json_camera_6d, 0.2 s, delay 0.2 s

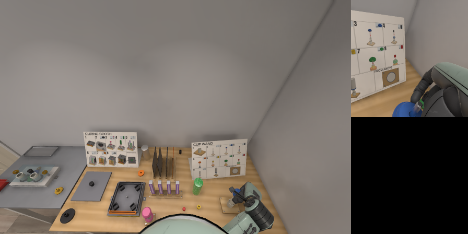R 354 430 699, -15 61 78, 79 -40 47, 26, tips 21 24 130, 23 85 131, 8 54 76, -14 52 67. Head 9 40. Camera 979, 0 -77 -64
{"arm": {"position": [0.354, 0.430, 0.699], "rotation": [-0.599, -0.683, 0.418, 0.786, -0.402, 0.469], "gripper": 0.026, "thumb": [0.021, 0.024, 0.130], "index": [0.023, 0.085, 0.131], "middle": [0.008, 0.054, 0.076], "ring": [-0.014, 0.052, 0.067]}, "head": [0.158, 0.698]}

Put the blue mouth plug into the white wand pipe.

{"arm": {"position": [0.354, 0.475, 0.735], "rotation": [-0.598, -0.683, 0.419, 0.788, -0.404, 0.465], "gripper": 0.011, "thumb": [0.022, 0.030, 0.128], "index": [0.024, 0.077, 0.127], "middle": [0.008, 0.054, 0.076], "ring": [-0.014, 0.052, 0.067]}, "head": [0.157, 0.698]}
